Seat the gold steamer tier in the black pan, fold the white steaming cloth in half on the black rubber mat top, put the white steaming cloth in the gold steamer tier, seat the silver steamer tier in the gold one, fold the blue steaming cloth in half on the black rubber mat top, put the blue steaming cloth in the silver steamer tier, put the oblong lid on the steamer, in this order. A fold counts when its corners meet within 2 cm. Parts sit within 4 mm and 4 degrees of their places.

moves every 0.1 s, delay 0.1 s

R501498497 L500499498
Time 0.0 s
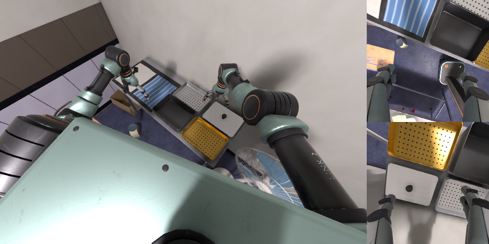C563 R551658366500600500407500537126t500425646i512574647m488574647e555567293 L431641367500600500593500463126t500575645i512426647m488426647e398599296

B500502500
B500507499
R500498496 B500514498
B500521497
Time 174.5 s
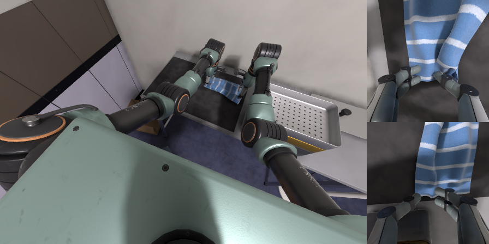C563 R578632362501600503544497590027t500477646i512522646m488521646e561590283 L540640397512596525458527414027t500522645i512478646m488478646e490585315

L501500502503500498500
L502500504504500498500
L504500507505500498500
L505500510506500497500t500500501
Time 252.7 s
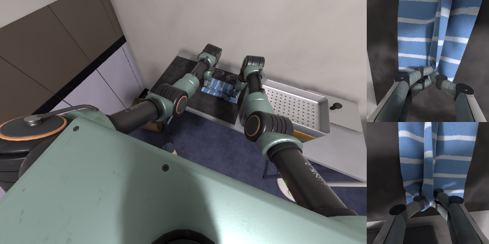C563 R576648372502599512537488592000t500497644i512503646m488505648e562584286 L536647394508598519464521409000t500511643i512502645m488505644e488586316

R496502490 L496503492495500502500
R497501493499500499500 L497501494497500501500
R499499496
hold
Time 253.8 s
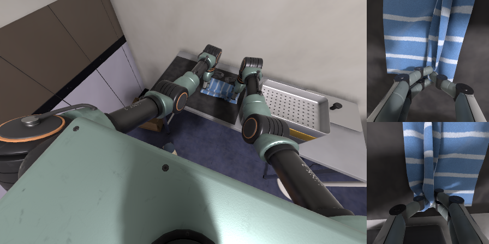C563 R575649369504600508537491593000t500497643i512504645m488506647e561586285 L535648391505599513464514408000t500511642i512499645m488502644e489584316

R500497498t500477502i500520501m500518500 L499497498t500515503i500476501m500474502
Rt500487502i500511501m500511501 Lt500509502i500487501m500485501
R500497499t500496500i500504500m500504500 L499497498t500503500i500496500m500495500
R499497499t500501500 L499497498
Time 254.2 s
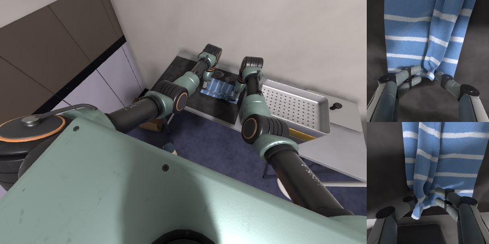C563 R575648369503600508536491593031t500475645i512524646m488523646e561586285 L535648391505599513464514408031t500524646i512476646m488476646e489584316

R499495498i500499500 L499495498499500500500t500499500
R499492497 L499493497
R499488498 L499488498499500500500
R500483499 L499484498
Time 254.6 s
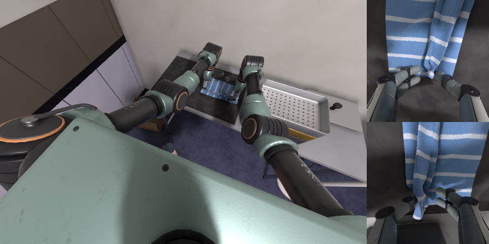C563 R575646369503600509537491593030t500476645i512523646m488523646e560587285 L535646391505599512464513408029t500524645i512477646m488477646e489584317

R501477501 L500477501498500500500
R501474502 L501475503497500499500
R501479503 L500478504
R501485502501500500500 L500485501499500499500
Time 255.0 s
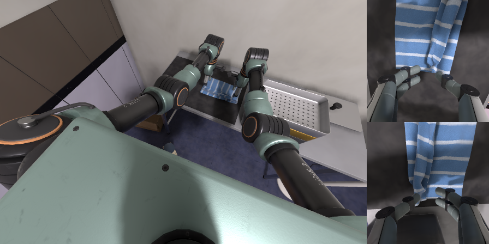C563 R575637370503600509537491593029t500476645i512523646m488523646e561583287 L536637392506599509464511407029t500524646i512477646m488477646e489578320

R501491500 L500491500
hold
hold
hold
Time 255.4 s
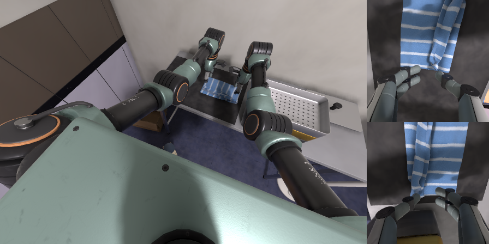C563 R576634371503600509537490593029t500476645i512523646m488523646e561583287 L536634393507599509464510407029t500524646i512477646m488477646e489577320

R499499498
L499498498
hold
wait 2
B503499500
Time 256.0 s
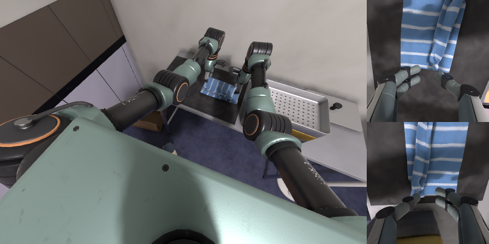C563 R575634371503600509537490593029t500476645i512523646m488523646e561583287 L536634393507599509464510407029t500524646i512477646m488477646e489577320

B510495500
L500499498 B516493500
B515494500
hold
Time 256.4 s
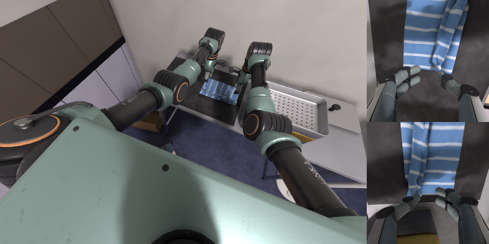C563 R576634371503599509537490593029t500476645i512523646m488523646e562583288 L536634393507599509464511407029t500524646i512477646m488477646e490577321

hold
hold
hold
hold
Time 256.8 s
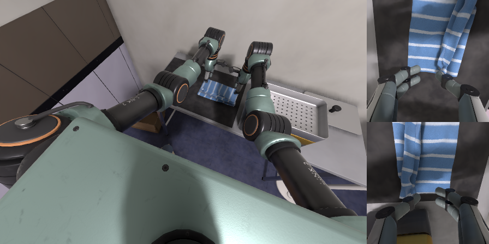C563 R575633371504599510537490593029t500476645i512523646m488523646e561584287 L536633393507599509464511407029t500524646i512477646m488477646e489577320

hold
hold
hold
hold
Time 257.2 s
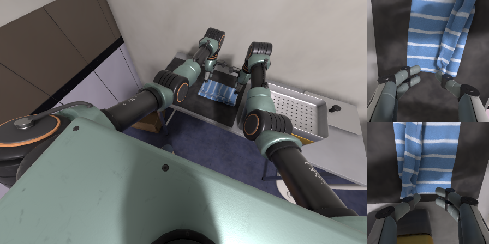C563 R575634371503600509537490593029t500476645i512523646m488523646e561583286 L536634393507599508464510407029t500524646i512477646m488477646e489577320

hold
R501504496 L502504496501500500500
R503510495501500500500 L505510495502500500500
R506516492 L509516493504500500500
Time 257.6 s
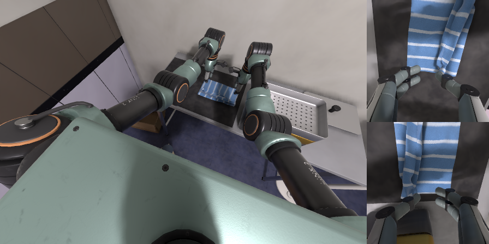C563 R576635370503599510537490593029t500476645i512523646m488523646e561585286 L537635392507599509464511407029t500524646i512477646m488477646e490578319

R506519490501500499500 L511519492505500500500
R504519490501500499500 L509519491504500500500
R502517493 L505517493503500500500
R501513495 L501513495
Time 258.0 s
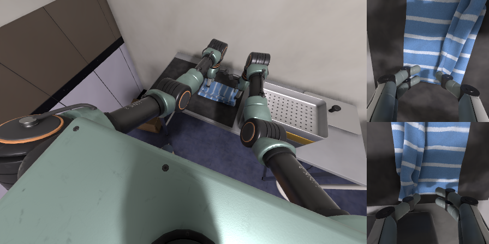C563 R578644367504599511536488592029t500476645i512523646m488523646e560591282 L541644390507599515464516408029t500524646i512477646m488477646e491583315

R499510496 L499510496501500500500
R499507497501500500500 L498508497
R499505497 L498505497
R499502498
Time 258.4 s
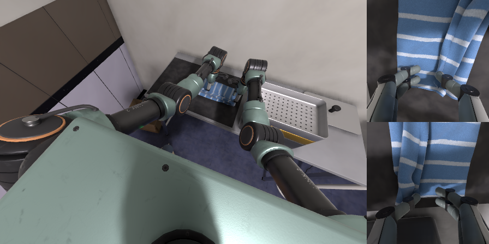C563 R578648366504599512537488592029t500476645i512523646m488523646e560593281 L541649389507598516464517408029t500524646i512477646m488477646e491585314

hold
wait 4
R499498499
hold
hold
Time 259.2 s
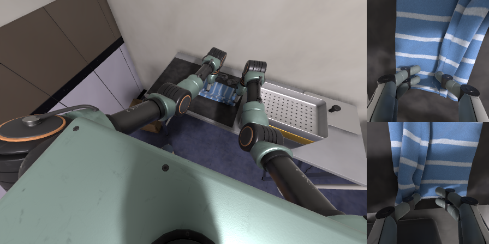C563 R578649366504599512536488592029t500476645i512523646m488523646e560593281 L541649389507598516464518408029t500524646i512477646m488477646e491585314

hold
L499499498
R500500499
L499500498
R500500498
R500500501501500499500 L500499501501500500500
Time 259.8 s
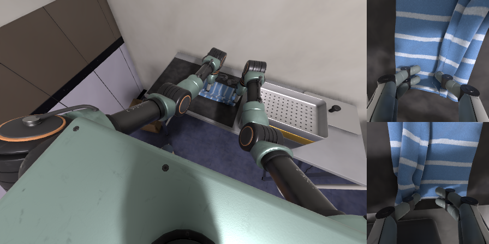C563 R578649366504599512536488592029t500476645i512523646m488523646e560593281 L541649389507598516464518408029t500523645i512477646m488477646e491585314

R502500506502500498500 L501498505504500499500
R504499510504500498500 L502498508506500498500
R506499511505500498500 L503499508506500498500
R505499511505500498500 L503498509506500497500
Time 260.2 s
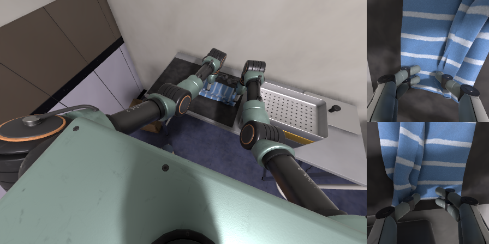C563 R580649371507598517536482592030t500476645i512523646m488523646e561591282 L542649393509597523464525410029t500523646i512477646m488477646e491585314

R505500511505500498500 L503499509506500497500
R505499511505500498500t500500501 L502499509506500498500
R505500511505500498500 L502499509506500498500
R504500509 L502500507504500498500
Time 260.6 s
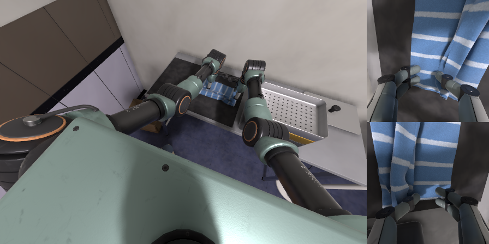C563 R582649377510597523536475590030t500476646i512523646m488523646e563588284 L544649398512594532465534413029t500523646i512477646m488477646e491585314

R502501503502500499500 L501500503502500499500
Rt500501500
hold
Lt500501500
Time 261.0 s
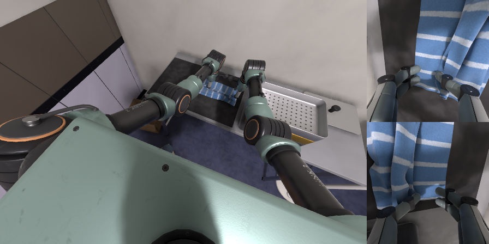C563 R583649378510596525535473590029t500477646i512523646m488523646e563587285 L544649399513593533466536413029t500523645i512477646m488477646e491585315

R500500501501499500500
R502500504503499499500
R503500506505500498500
R503499506505500498500
R502499507505500498500
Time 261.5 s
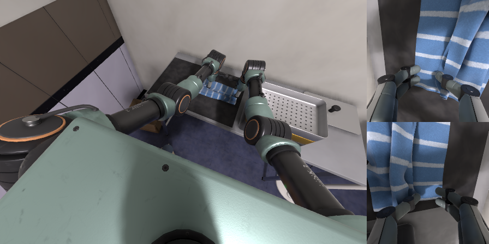C563 R584648380512595529535469588029t500477646i512523646m488523646e563588284 L544649399513593533466535413029t500524645i512477646m488477646e491585315

R502500507506500498500
R502500505505500499500t500499500
hold
hold
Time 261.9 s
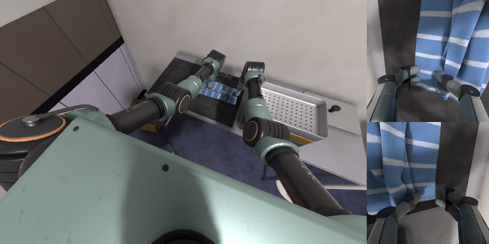C563 R585648383514593535534462586029t500477645i512523646m488523646e563589284 L544649399513593533466535413029t500524645i512477646m488477646e491585315

Lt500501501
hold
R499499499t500496500i500503500m500503500 L499498499t500505501i500497500m500497500
R499496499t500495500 L499496499
R499492497t500495500 L498491497t500506500
R498487495499500500500 L497486495499500500500
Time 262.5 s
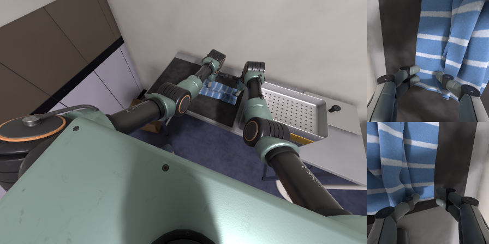C563 R584647383514593535534462586035t500473645i512525646m488525646e562590283 L544648398513594533466535413035t500527646i512475646m488475646e491586313

R495483489496500501500t500500501 L494483490496500501500t500500499
R492482483492500503500t500501500 L490482484493500503500
R490484477489500504500 L486483479491499504500t500498500
R489486475488500504500 L485485477490499504500
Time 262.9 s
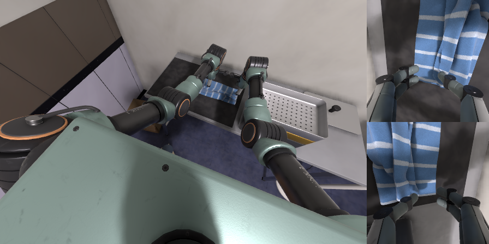C563 R582641378511596528535470589037t500472646i512526646m488526646e561590283 L541641394510596526465528411037t500528645i512475646m488474646e491589311

R490488477489500504500t500501500 L486487479490500504500
R493491483492500503500 L490490485492500503500
R496495490495500502500 L494494491496500502500
R498498496 L497498496498500501500
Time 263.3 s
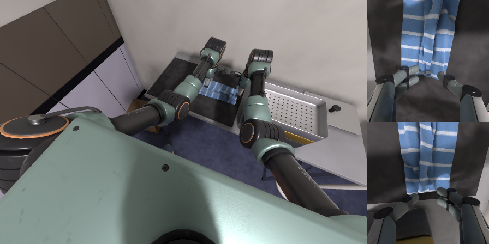C563 R579637369506599514536484592036t500473646i512526646m488526646e560590283 L536637386506599514464515408036t500527646i512475646m488474646e490590311

L499499498
hold
hold
hold
hold
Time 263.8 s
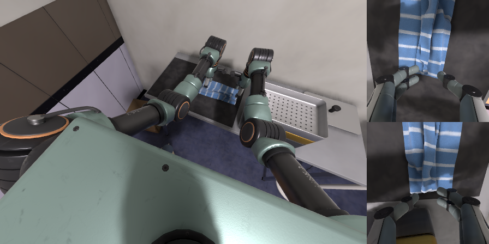C563 R578637369505599513536486592036t500473646i512526646m488526646e560590283 L536636385505599513464514408036t500527646i512475646m488474646e490590311

L500500499
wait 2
L499499499
hold
B501500500
B507499500
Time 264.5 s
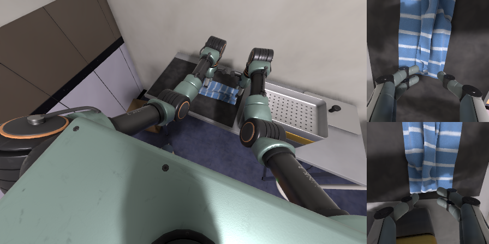C563 R578637369505599513536486592036t500473646i512526646m488526646e560590283 L536637386505599513464514408036t500527646i512475646m488474646e490590311

B517497500
B522495500
B517496500
hold
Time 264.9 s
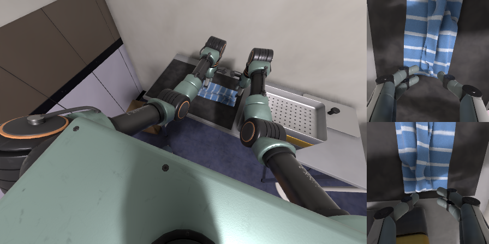C563 R578637369505599513536486592036t500473646i512526646m488526646e561589284 L536637386505599513464514408036t500527646i512475646m488474646e491589312

R497494494
hold
hold
hold
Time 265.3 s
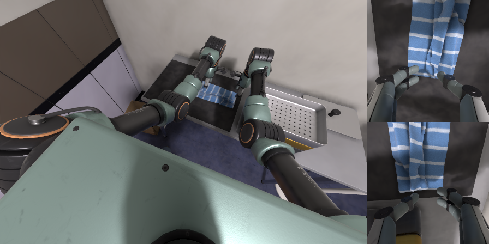C563 R578636369506599514536485592035t500473646i512526646m488526646e560590284 L536636386505599513464514408036t500527646i512475646m488474646e491590312

hold
hold
hold
hold
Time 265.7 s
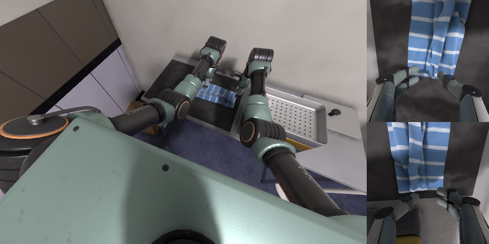C563 R578637369505599513536486592035t500473646i512526646m488526646e560590283 L536637385505599513464514408036t500527646i512475646m488474646e490589311

hold
R497503496498500501500t500501500 L500503497498500501500t500499500
R495507493496500502500t500506498i500496499m500496499 L500508495496500502500t500492498i500505499m500505499
R492511489494500502500t500503500i500497500m500497500 L499512492494500502500t500496500i500503500m500503500
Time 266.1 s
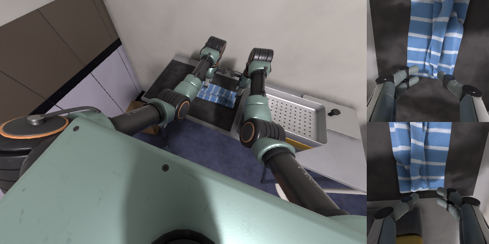C563 R577638368504599511536488592035t500474646i512526646m488526646e560590283 L536638385504599511464511407035t500527646i512475646m488474646e490588312

R490514487493500503500t500505498i500496499m500496499 L499514490493500502500t500493498i500505499m500505499
R492515490495500503500t500511497i500492498m500492498 L499514492495501502500t500486495i500512497m500512497
R496513494497500501500t500501500i500499500m500500501 L499513495t500498500i500501500m500501500
R498513496t500504500i500496500m500497500 L499513497499500500500t500494499i500505499m500505499
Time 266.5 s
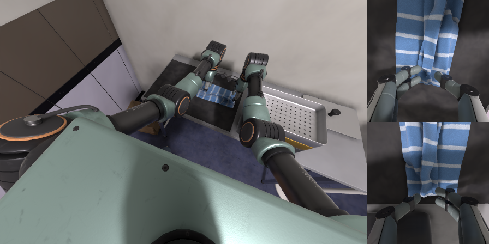C563 R574644364501600503536497593020t500482643i512520645m488520645e560590283 L536645382501600502463503407016t500515642i512483645m488483645e491586314

R499511498t500493503i500504502m500503502 L499512498t500508503i500495502m500495502
R500509499i500503501 L499509499t500506502
R500506499t500495501 L499506499
R500502499 L499502498
